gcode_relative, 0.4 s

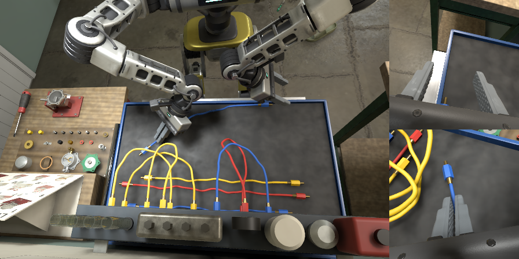R 452 -224 16, 42 -61 -67, -82 -57 0, 5. L 366 172 85, 7 74 -67, 99 -10 0, 60. Base. Camera 735 -30 748, -38 -10 -92, 4 99 -12

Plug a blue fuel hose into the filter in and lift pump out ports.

T1 G91 G1 X-38.7 Y-13.3 Z1.7 A-0.1 B0.0 C-17.7 S0.2
M100 (base) -0.3 0.0 0.0
